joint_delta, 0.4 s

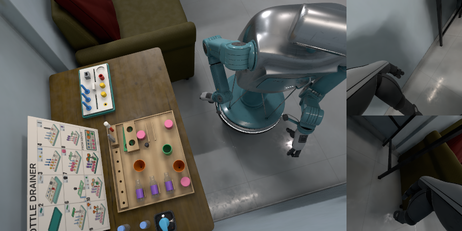R joints -30 13 -10 111 -19 -92 132, 69 -320 385, -24 11 -97, -43 -90 0, 21, tips 15 22 124, 15 73 126, 6 43 74. L joints 25 -9 -38 127 -21 -115 26, 420 37 612, -28 0 -96, -96 0 28, 96, tips 15 12 123, 21 -106 124, 4 -106 125. Torso joints 60. Base. Camera 731 -445 1717, -39 -6 -92, 1 100 -7

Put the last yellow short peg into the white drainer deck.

R516487500479528488509499t500500500i501499499m500500500 L499501500498501502501500 B500500500
